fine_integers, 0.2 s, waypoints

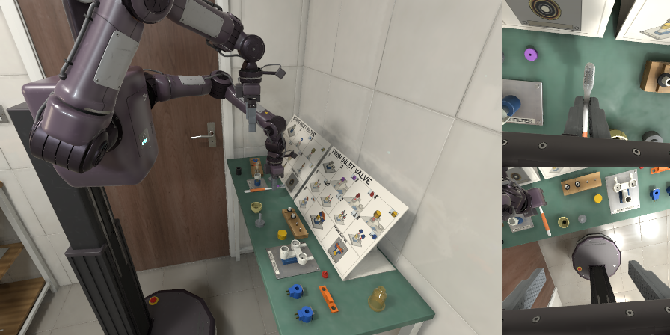R 438 72 439, 0 0 -100, 0 -100 0, 110. L 555 247 73, 1 -1 -100, 15 -99 1, 7. Base. Camera 380 -691 701, 7 87 -49, 100 -8 0
43773,7198,43904,31395,6,-32,11000,55486,24663,7317,31217,2419,127,725,0,0,0

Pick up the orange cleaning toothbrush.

44272,7160,42904,31663,-2457,-84,7124,54910,23704,10317,29457,-6002,531,0,-2,-1,0
